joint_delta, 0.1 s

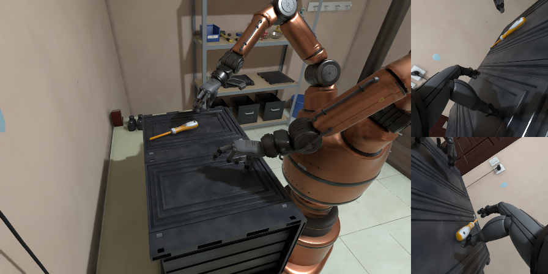R joints 11 30 16 107 -57 -10 8, 592 -92 394, 41 13 -90, 69 60 39, 68, tips 13 2 106, 20 82 106, 5 83 106, -8 34 54. L joints 20 30 13 114 -38 -19 -3, 574 166 344, 37 -16 -91, -84 37 -41, 81, tips 12 9 103, 20 -89 104, 5 -89 105, -9 -33 55. Torso joints 287. Camera 776 612 788, -21 -78 -59, -97 26 1

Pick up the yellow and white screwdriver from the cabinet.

R604539635472358556556510t500491498i500503499m500502499r500500501 L500503499500500495498500t500501500i500500500m500500500r500500500
